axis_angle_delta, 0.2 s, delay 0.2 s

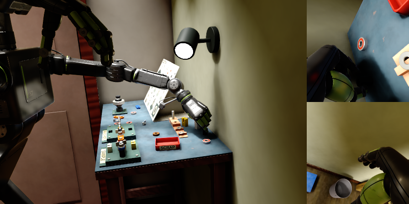R 442 -488 416, -1 0 -100, 100 0 -1, 96, tips 15 -12 123, 21 106 124, 4 106 125, -13 107 122, -28 104 102. L 730 149 29, 47 16 -87, -32 95 0, 8, tips 15 -30 124, 16 -61 125, 7 -44 72, -10 -40 63, -21 -39 57. Base. Camera 613 -960 459, -8 96 -26, 99 6 -8

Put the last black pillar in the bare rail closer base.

right position: 0.0 0.0 0.0
left position: -0.1 0.0 0.4; gripper: 0.0; thumb: 0.1 -0.7 -0.2; index: 0.1 0.7 -0.1; middle: 0.0 0.0 -0.6; ring: 0.0 -0.1 -0.4; little: 0.0 -0.1 -0.3
base: 0.0 0.0 0.0
